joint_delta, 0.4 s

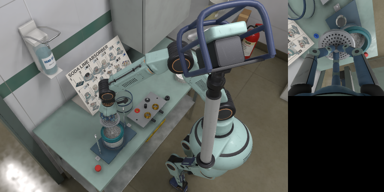R joints -41 25 94 -11 51 -74, 399 340 166, 8 0 -100, -52 86 -4, 8, tips 0 -12 146, 11 7 146, -10 6 146. Torso joints 247. Base. Camera -167 767 1283, 37 -47 -80, -78 -62 0

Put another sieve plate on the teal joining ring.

R446502524492483559492t500514492i484490489m518489489 B500500500
